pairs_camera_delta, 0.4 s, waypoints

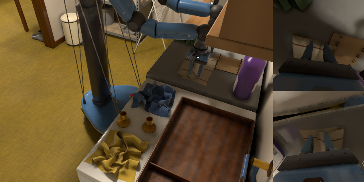R 301 -95 1168, 0 74 67, -89 -31 34, 36. L 419 -244 1333, 0 74 67, 91 28 -31, 36. Base. Camera 1610, 0 -74 -67

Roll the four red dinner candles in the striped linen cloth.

R: position x=+16 y=-7 z=-18 rotation rx=+0.0 ry=-0.1 rz=+0.0 | L: position x=+12 y=-10 z=-23 rotation rx=+0.1 ry=-18.4 rz=-16.6 | base forward=+0 left=+0 turn_left=+0.0
